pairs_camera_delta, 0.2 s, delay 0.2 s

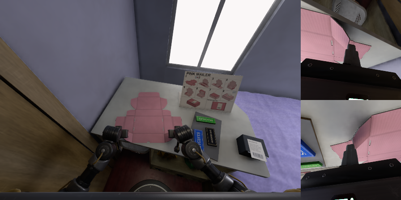R 163 226 761, 1 28 96, -100 1 1, 0. L -189 226 761, -1 28 96, -100 0 -1, 0. Base. Head 0 49. Camera 779, 0 -66 -75

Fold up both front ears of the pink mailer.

R: position x=+33 y=+18 z=+21 rotation rx=+0.0 ry=-0.4 rz=+0.3 | L: position x=-33 y=+18 z=+21 rotation rx=-0.1 ry=+0.4 rz=-0.2 | base forward=+0 left=+0 turn_left=+0.0 | head pan=+0.2 tilt=-0.1
